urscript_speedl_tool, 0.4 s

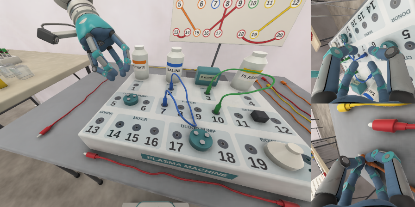R 602 275 70, -17 67 -72, 80 52 29, 5, tips 0 -5 121, 15 0 120, 0 14 120, -5 0 123. L -93 110 245, 49 73 -48, -86 50 -13, 30, tips 0 21 123, 21 0 123, 0 -22 123, -21 0 123. Base. Head 0 41. Camera 1053, 0 66 75, 100 0 0

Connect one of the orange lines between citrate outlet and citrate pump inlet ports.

speedl(in_tool([-0.074, -0.075, -0.102, -0.02, 0.03, -0.01]), a=5) # right
rq_move(255) # right
set_thumb([0.000, -0.014, 0.012]) # right
set_index([0.018, 0.000, 0.015]) # right
set_middle([0.000, 0.020, 0.017]) # right
set_ring([-0.017, 0.000, 0.023]) # right
speedl(in_tool([0.005, -0.005, -0.010, 0.00, -0.12, 0.45]), a=5) # left
rq_move(171) # left
set_thumb([0.000, 0.015, 0.000]) # left
set_index([0.015, 0.000, 0.000]) # left
set_middle([0.000, -0.014, 0.000]) # left
set_ring([-0.013, 0.000, -0.001]) # left
set_base([0.000, 0.000, -0.002])
set_head([0.00, 0.00])
